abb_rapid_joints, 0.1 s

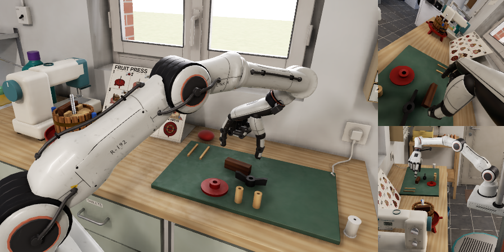R joints 9 53 50 -1 112 -151, 719 20 108, -1 3 -100, -19 98 3, 73, tips 21 2 177, 21 131 178, 9 62 105, -14 57 94, -30 56 85. Torso joints 529. Base. Camera -15 -449 582, 65 63 -42, 71 -71 3
MoveAbsJ [9.2,53.0,50.0,-0.9,112.4,-150.7], vmax, fine, tool0;
g_MoveTo 73.4;
Set_thumb [20.8,1.7,177.0];
Set_index [21.0,130.9,178.3];
Set_middle [8.6,61.8,105.2];
Set_ring [-14.0,57.2,93.6];
Set_little [-30.0,55.7,84.8];
Set_torso [529.1];
Set_base [0.0,0.0,0.0];

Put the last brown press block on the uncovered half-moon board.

MoveAbsJ [9.1,53.9,50.1,-0.6,111.6,-151.2], vmax, fine, tool0;
g_MoveTo 73.3;
Set_thumb [20.9,1.5,177.0];
Set_index [21.0,131.1,178.2];
Set_middle [8.3,61.5,104.3];
Set_little [-30.4,55.8,84.2];
